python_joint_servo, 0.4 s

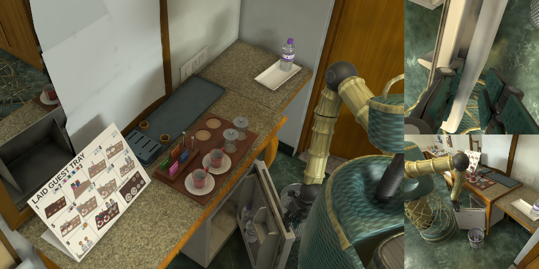R joints 99 0 17 125 9 27 -1, 417 -35 508, 2 22 -97, -8 -97 -22, 29. Torso joints 568. Base. Camera -419 646 2178, 64 -21 -74, -30 -95 0
arm.servo_j([1.732, -0.003, 0.303, 2.176, 0.165, 0.471, -0.016])
arm.gripper.move(0.029)
torso.move(0.568)
base.move(0.000, 0.000, 0.000)

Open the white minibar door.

arm.servo_j([1.778, 0.041, 0.171, 2.176, -0.002, 0.358, -0.156])
